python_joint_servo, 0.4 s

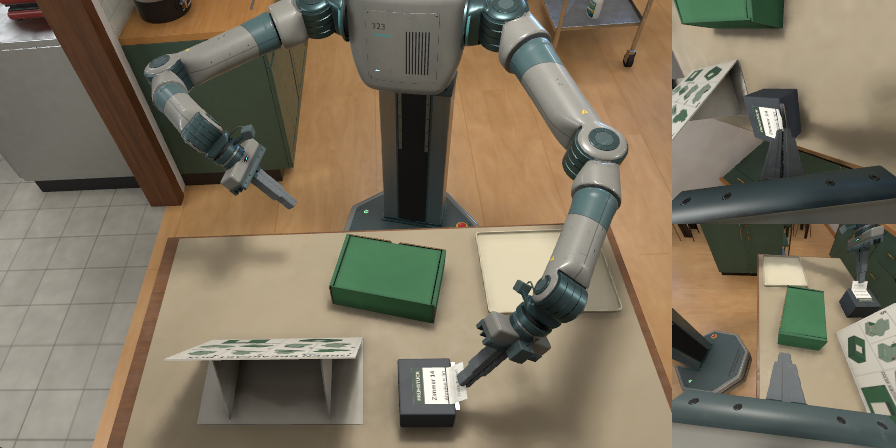R joints 75 56 -69 107 -69 70 -45, 568 -180 205, -2 64 -76, 100 3 0, 0. L joints 80 35 -83 49 -70 58 -156, 864 282 112, 37 -50 -79, -20 78 -59, 1. Torso joints 742. Base. Camera 1316 251 1138, -58 -25 -77, -28 96 -10
right.servo_j([1.303, 0.974, -1.208, 1.873, -1.197, 1.227, -0.780])
right.gripper.move(0.000)
left.servo_j([1.392, 0.615, -1.440, 0.863, -1.214, 1.005, -2.727])
left.gripper.move(0.001)
torso.move(0.742)
base.move(0.000, 0.000, 0.000)

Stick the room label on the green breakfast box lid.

right.servo_j([1.305, 0.972, -1.208, 1.870, -1.197, 1.229, -0.779])
right.gripper.move(0.001)
left.servo_j([1.410, 0.604, -1.455, 0.862, -1.232, 1.024, -2.713])
left.gripper.move(0.000)
base.move(0.000, 0.000, 0.001)
